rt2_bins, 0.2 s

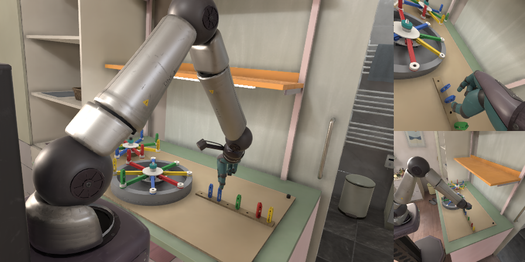R 585 -50 88, 4 2 -100, 86 51 5, 16, tips 15 25 124, 15 69 125, 6 43 74, -10 41 66, -22 40 60. Base. Camera -179 -339 483, 86 45 -26, 48 -87 8

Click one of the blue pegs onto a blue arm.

0 129 129 118 130 128 130 229 128 132 128 129 125 128 128 128 128 128 128 128 128 128 128 128 128 128
